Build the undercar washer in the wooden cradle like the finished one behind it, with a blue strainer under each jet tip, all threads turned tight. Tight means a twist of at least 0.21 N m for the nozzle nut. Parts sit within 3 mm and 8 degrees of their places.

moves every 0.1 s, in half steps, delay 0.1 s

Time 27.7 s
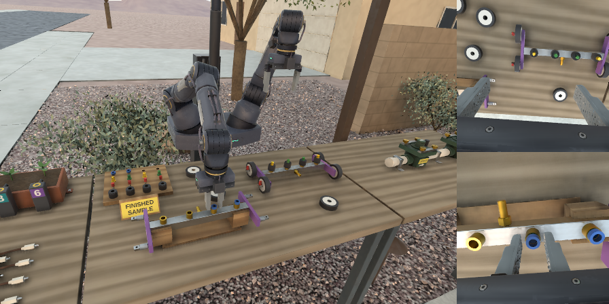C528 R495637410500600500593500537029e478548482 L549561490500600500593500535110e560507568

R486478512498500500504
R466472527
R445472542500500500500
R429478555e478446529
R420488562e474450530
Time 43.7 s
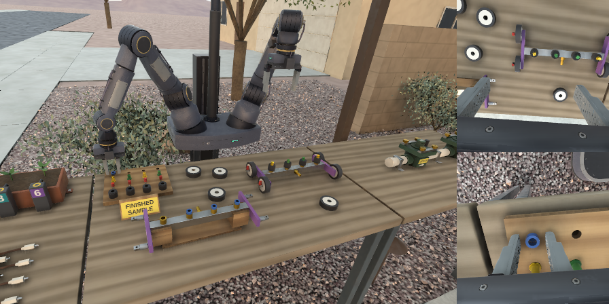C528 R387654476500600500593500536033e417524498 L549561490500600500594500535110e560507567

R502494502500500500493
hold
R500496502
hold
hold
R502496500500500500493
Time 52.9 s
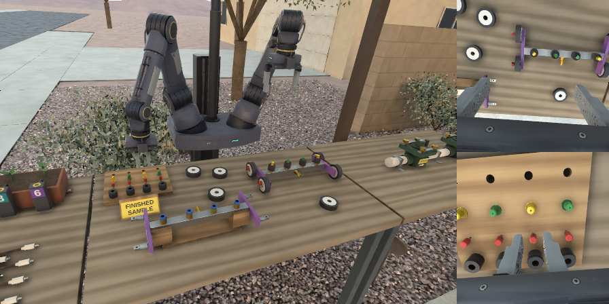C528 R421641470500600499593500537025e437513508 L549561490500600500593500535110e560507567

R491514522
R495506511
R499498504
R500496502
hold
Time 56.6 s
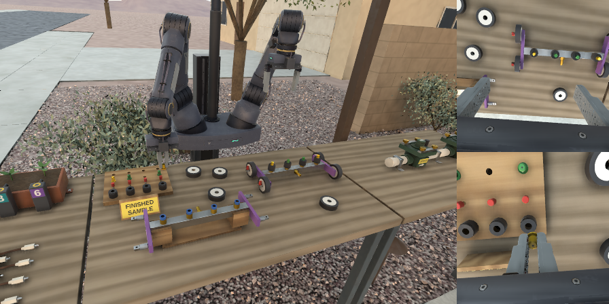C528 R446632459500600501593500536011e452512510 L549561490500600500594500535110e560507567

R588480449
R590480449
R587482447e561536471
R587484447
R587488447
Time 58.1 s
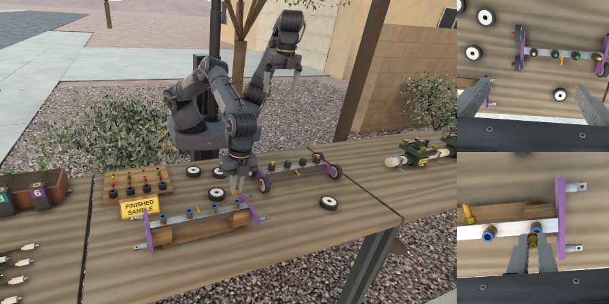C528 R512627418500600501593500536011e486545489 L550561490500600500594500535110e560507568

hold
hold
hold
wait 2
R500502502
R500506502
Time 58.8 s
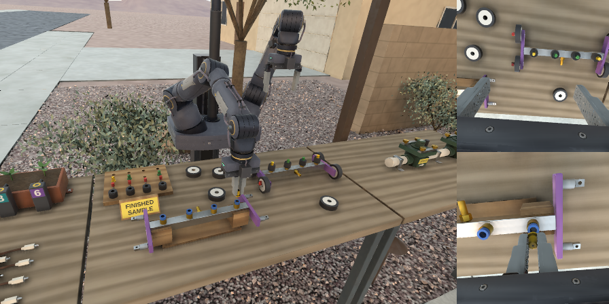C528 R513628418500600500593500536011e487546489 L550561490500600500593500535110e560507568

R498508502
R498508500
R498508500
R498508502498498500500
R498508502
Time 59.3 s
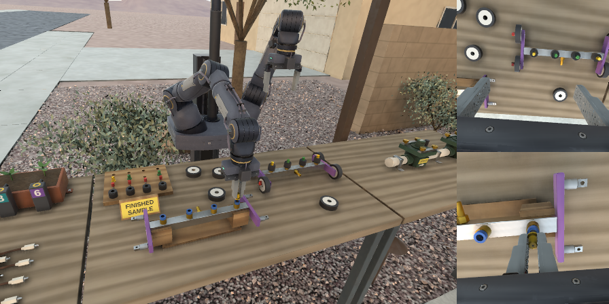C528 R513631417500600500593500536011e487547488 L549561490500600500594500535110e560507568

R500508502
R498508502
R498506502
R498502502
R498500502
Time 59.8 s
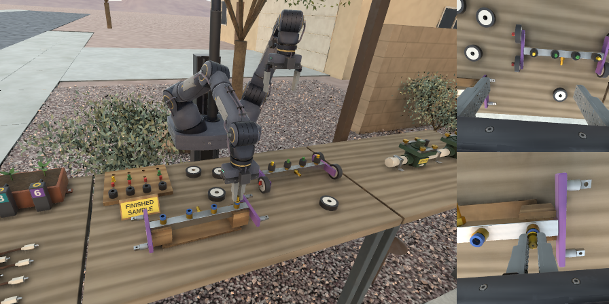C528 R513634418500600500593500537011e487548488 L549561490500600500594500535110e560507568

hold
hold
R500498502500500500511
Re510516497
hold
hold
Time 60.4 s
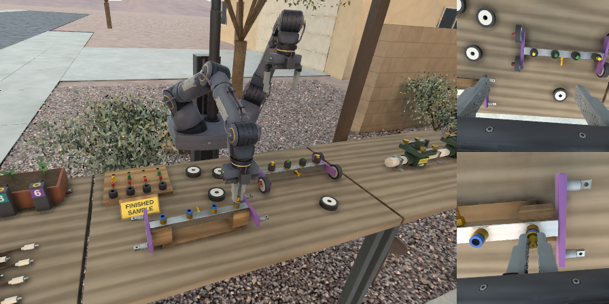C528 R513634418500600500593500537016e488548488 L549561490500600500594500535110e560507568

R498496500
hold
R498492502
R496484503
R489474510500500500504
R473466522
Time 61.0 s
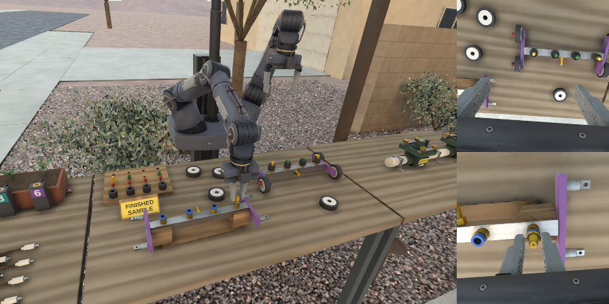C528 R513632418500600500593500537022e488548489 L550561490500600500594500535110e560507568

R455466537
R435476552
R422486562
R419494566
R415498569e468452533
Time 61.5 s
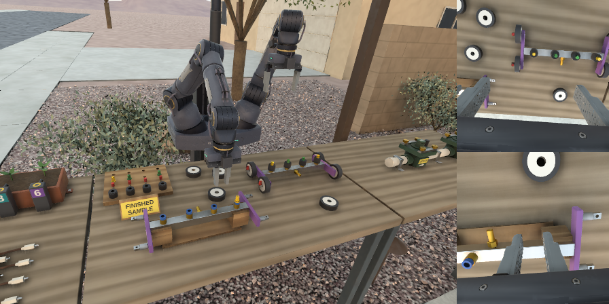C528 R497627430500600500593500537026e482532498 L549561490500600500594500535110e560507568

R415500567e468460531
R417502567
R417506567
R418506564
R416508565
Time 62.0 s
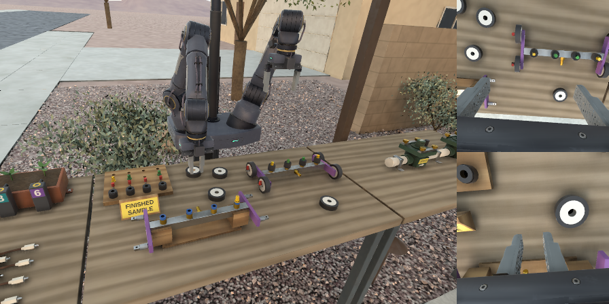C528 R474628448500600500593500537026e469518508 L549561490500600500594500535110e560507567

R419510566
R419514566
R418516564e462490503
R418518564e462494499
R422522564e458498492
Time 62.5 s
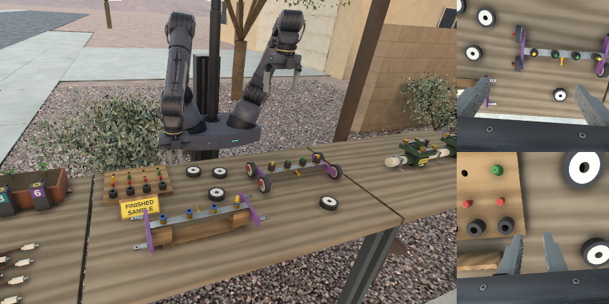C528 R452633466500600500593500537026e455511514 L549561490500600500594500535110e560507567

R428526559e461504481
R437530552e468510472
R451532539
R467530527
R482520517
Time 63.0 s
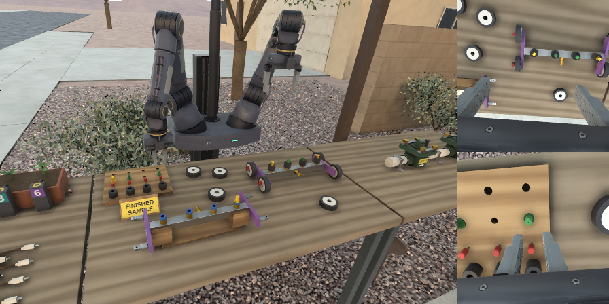C528 R435643479500600500593500537026e444510513 L549561490500600500593500535110e560507567

R492510511
R497502507
hold
hold
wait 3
R502492500
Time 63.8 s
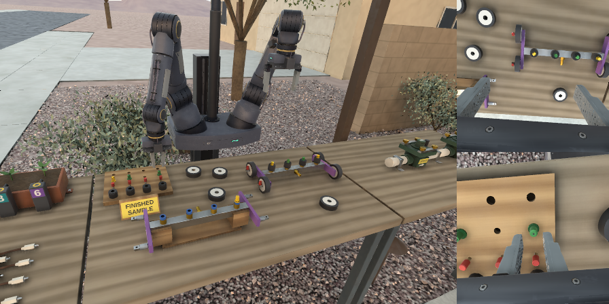C528 R433646481500600500593500537026e442512509 L549561490500600500594500535110e560507567

hold
hold
hold
R500502502
R500508502
R500516502500502500500
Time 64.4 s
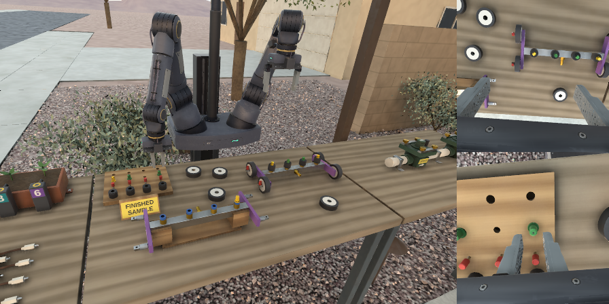C528 R433646481500600500593500537026e442512509 L549561490500600500594500535110e560507567

R500524502
R500524502
R500520502
R500512502
R500504502
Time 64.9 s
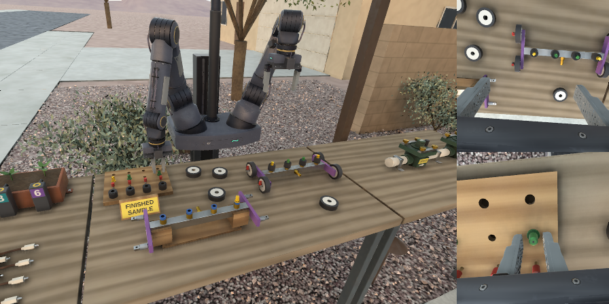C528 R433653481500600500593500536026e441517502 L549561490500600500594500535110e560507567

hold
hold
R500494500500500500493
hold
hold
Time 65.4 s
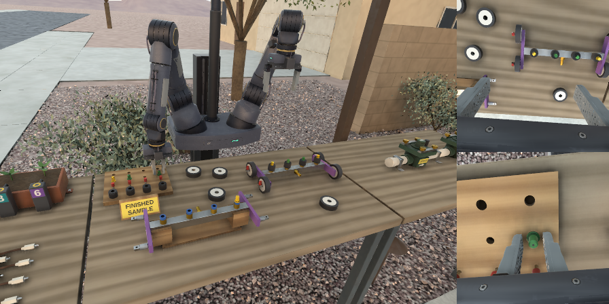C528 R433654480500600500593500536026e441517500 L549561490500600500594500535110e560507567

hold
R500496502500500500493
hold
R500496502498500500496
hold
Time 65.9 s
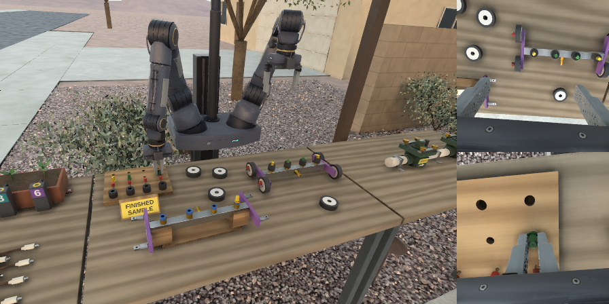C528 R433654481500600500593500536011e441518500 L549561490500600500594500535110e560507567

R500494502500500500496
R500486500500500500504
R502476500
R507460495
R514444486
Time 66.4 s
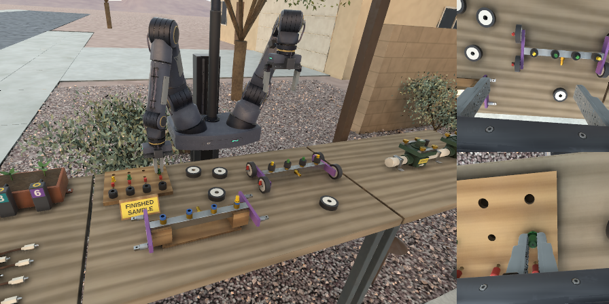C528 R433651480500600500593500536011e441516503 L549561490500600500593500535110e560507567

R526434470
R540434456
R552442442
R559452435
R561460433e551516476
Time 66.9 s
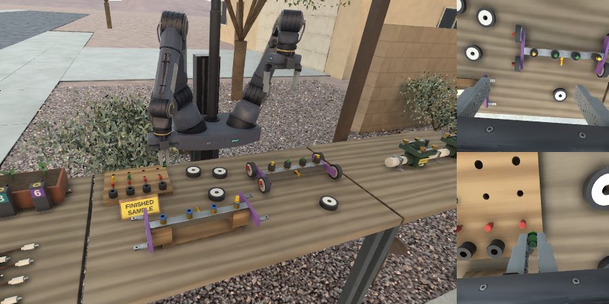C528 R444636468500600500593500536011e448510513 L549561490500600500593500535110e560507567

R563466430e554522470
R564472428
R566474426
R566478426
R564482428
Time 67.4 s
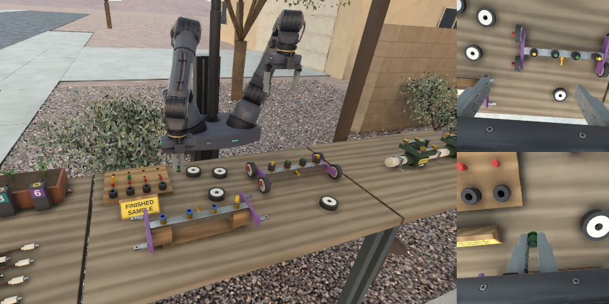C528 R461628448500600500593500536011e461515508 L549561490500600500593500535110e560507567

R566484426
R566484426
R568488424e546560451
R564490426e541564450
R562494428e535568449
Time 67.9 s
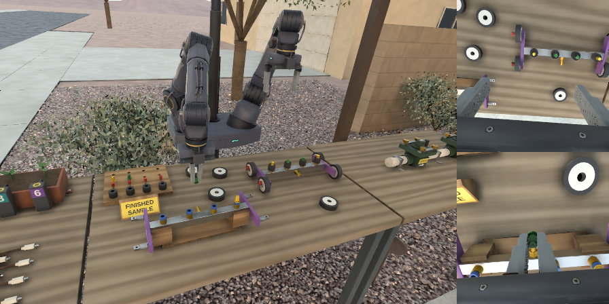C528 R480625427500600500593500536011e472526498 L549561490500600500593500535110e560507567

R557498433
R549504445
R536506458
R524506472
R514504486
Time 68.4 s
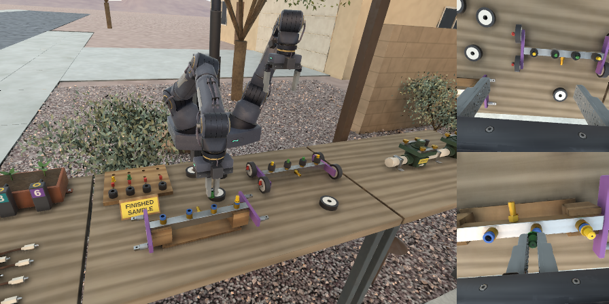C528 R493626412500600500593500536011e478542486 L549561490500600500593500535110e560507568

R507502495
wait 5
R498496502
hold
R498498502
hold
hold
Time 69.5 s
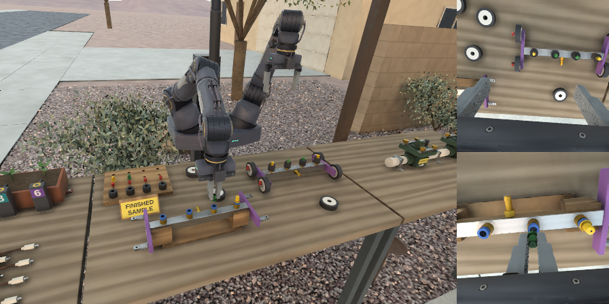C528 R494627410500600500593500536011e479545485 L549561490500600500594500535110e560507568

hold
R498500502
R498506502
R500508502
R500508502500498500500
R500508502
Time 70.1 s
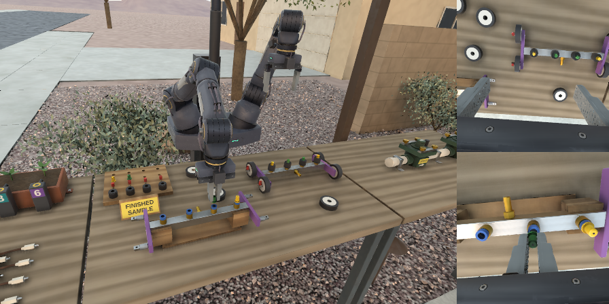C528 R494629410500600500593500536011e479545484 L549561490500600500594500535110e560507568

R498508502
R498508502
R500508502
R500508502
R498506500
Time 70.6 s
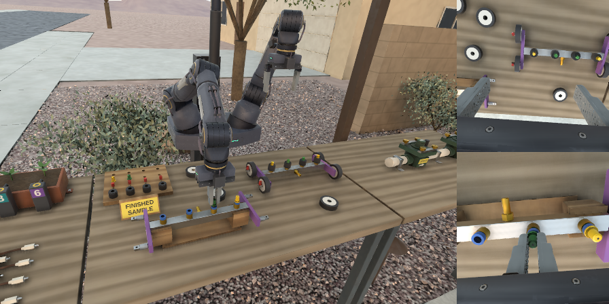C528 R495633410500600500593500537011e479546484 L549561490500600500594500535110e560507568

R498502500
R500498502
hold
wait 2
R500498500500500500511
hold
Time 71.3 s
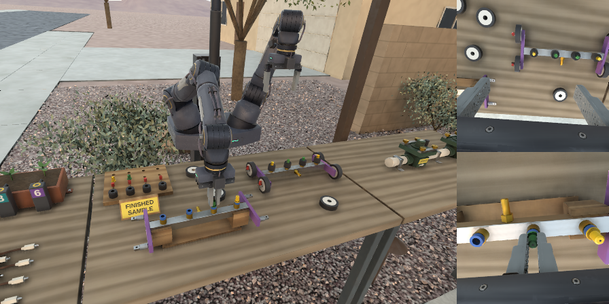C528 R494634410500600500593500537011e479547483 L549561490500600500594500535110e560507568

hold
R498498502
hold
hold
R498492502
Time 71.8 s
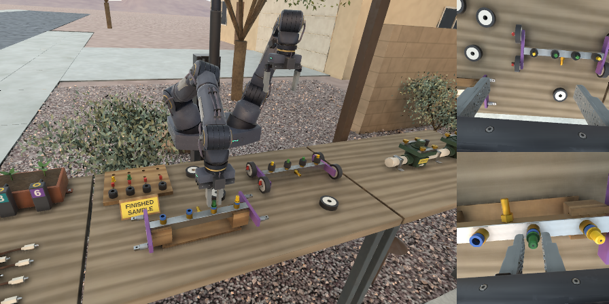C528 R494634410500600500593500537022e479547483 L549561490500600500594500535110e560507568

R498484502
R491476507500500500504
R474468518
R456466531
R438474543
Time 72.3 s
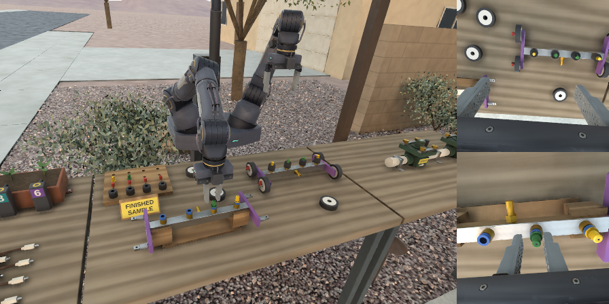C528 R492630412500600500593500537026e478543485 L550561490500600500594500535110e560507568

R423484553e474450528
R415492559e471454526
R415496559e467458523
R415498557e462464520
R413502557e460470518
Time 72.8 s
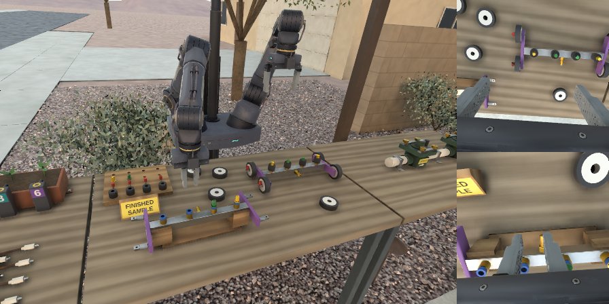C528 R472627425500600500593500537026e469527494 L549561490500600500594500535110e560507568

R413504559e458474516
R417504558e460478514
R419504556e459482510
R415506557e457486508
R413508557e456490506
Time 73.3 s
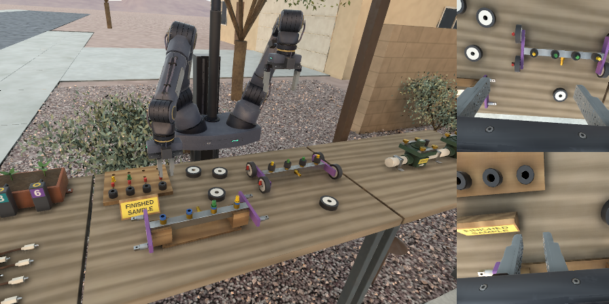C528 R449629441500600500593500537026e456518502 L549561490500600500594500535110e560507567

R419510556
R419514556
R419516556
R419518556
R421522556
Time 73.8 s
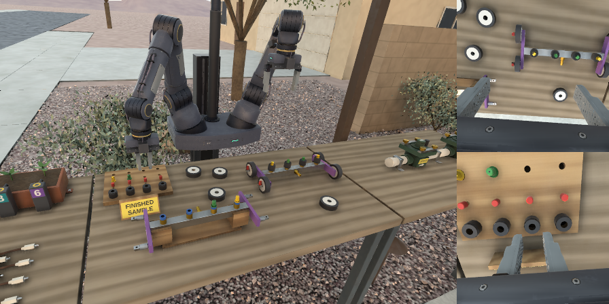C528 R426633456500600500593500537026e442514506 L549561490500600500594500535110e560507567

R428526551
R441528541
R456532533
R469530525
R482520515
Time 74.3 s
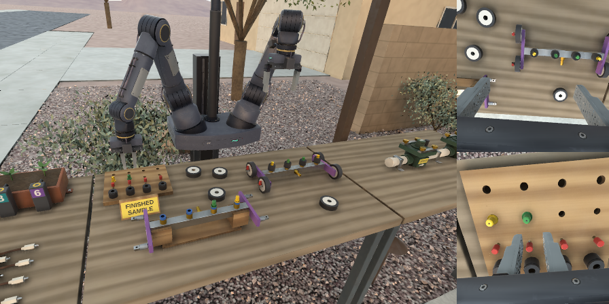C528 R408642468500600500593500537026e431515505 L549561490500600500594500535110e560507567

R491510509
hold
hold
hold
hold
hold
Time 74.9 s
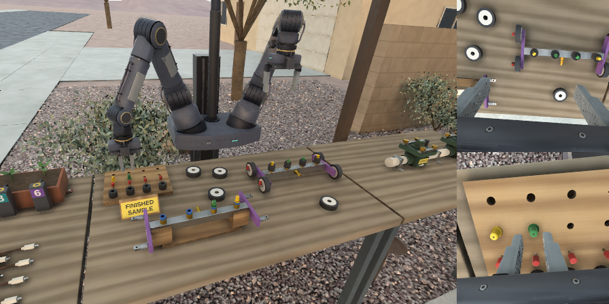C528 R405645470500600500593500537026e429517503 L549561490500600500594500535110e560507567

R502494500
hold
R502496502
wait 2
R502500502
R502508502
R502518502
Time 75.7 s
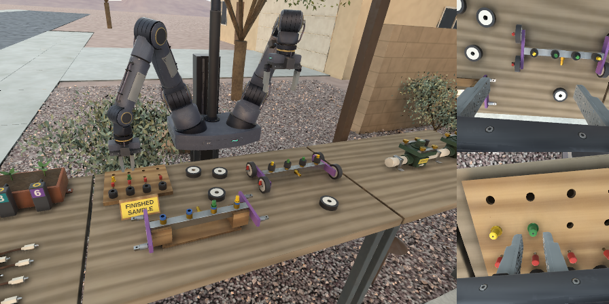C528 R405646470500600500593500537026e429517502 L549561490500600500594500535110e560507567

R500524502
R500524502
R500520502500502500500
R502512502
R500504502
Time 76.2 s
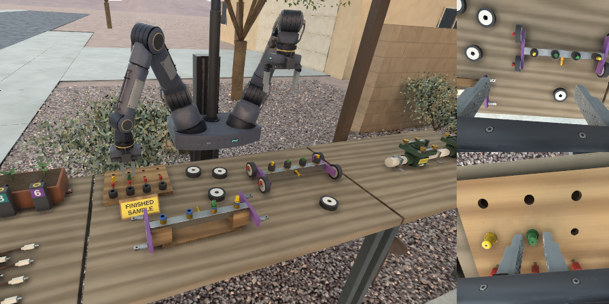C528 R405653470500600500593500536026e428522497 L549561490500600500594500535110e560507567

R500500502
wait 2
R502494502500500500493
hold
R500496502
hold
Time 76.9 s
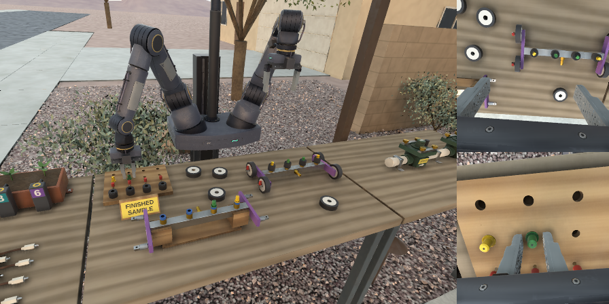C528 R405654470500600500593500536026e427522496 L549561490500600500594500535110e560507567

R500496502500500500493
hold
R500494502500500500495
hold
R500494500500500500496
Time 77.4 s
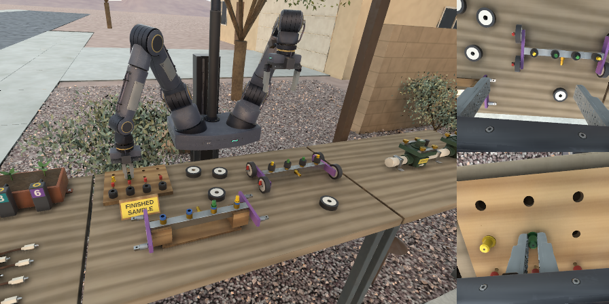C528 R405654470500600501593500536011e427522496 L549561490500600500594500535110e560507567

R502488500e505508489
R504476499500500500496e510500497
R509458495498500500504e516488510
R516442488
R532434471
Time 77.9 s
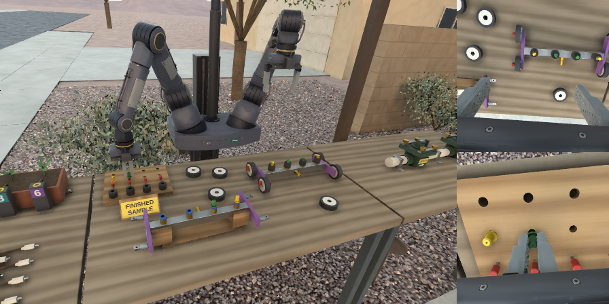C528 R406650469500600500593500536011e430520499 L549561490500600500594500535110e560507567

R548434455
R561444445
R568454440
R572462435
R573468433
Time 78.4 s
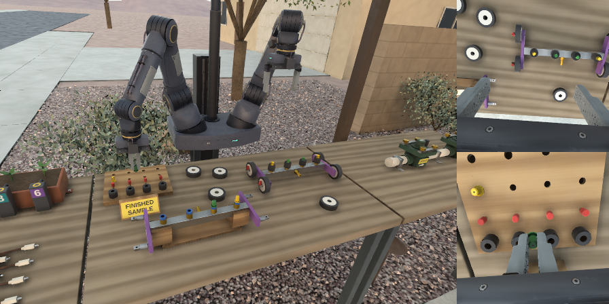C528 R420634456500600500593500536011e440515504 L549561490500600500593500535110e560507567

R577472430
R575476433e551530464
R575478431e553534462
R577480430
R575482431
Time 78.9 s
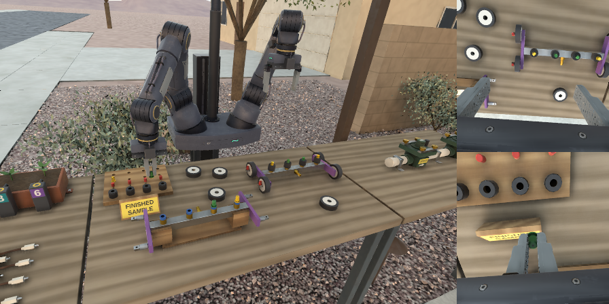C528 R440628437500600500593500536011e453520498 L549561490500600500594500535110e560507567

R575486431
R575488431
R575490431
R572496435
R568498438
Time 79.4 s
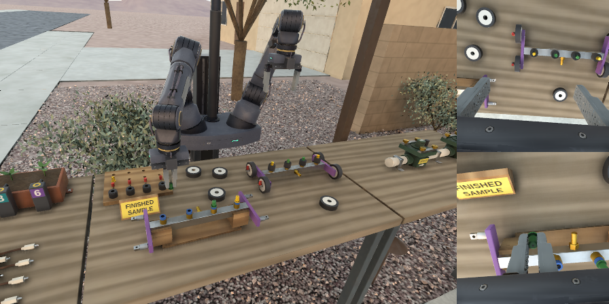C528 R461625417500600500593500536011e464531489 L549561490500600500593500535110e560507568

R555504448
R544508457
R529508474
R516504486
hold
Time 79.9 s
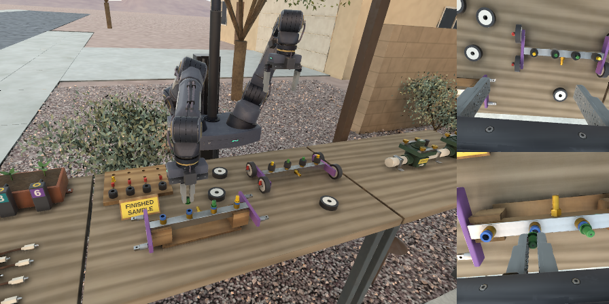C528 R475627404500600500593500536011e468545479 L549561490500600500594500535110e560507568

R500496500500498500500
R498496502
R500498502500500500500
R500498502
R498500502
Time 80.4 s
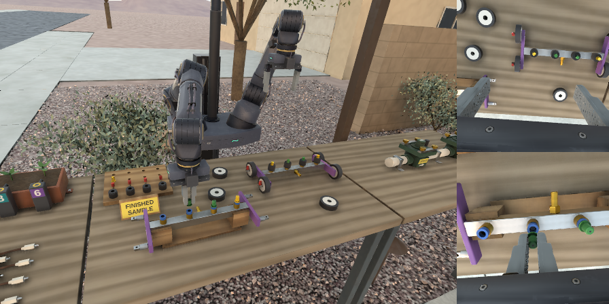C528 R476627403500600500593500536011e469547479 L549561490500600500594500535110e560507568

R498504502
R498508502
R501510504
R501508504e509516495
R500508502e509518495
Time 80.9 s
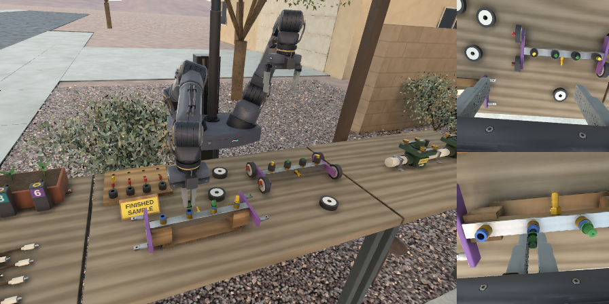C528 R476630403500600500593500536011e469547478 L549561490500600500594500535110e560507568

R498508502
R498506502
R500506502
R500506502
R500504502
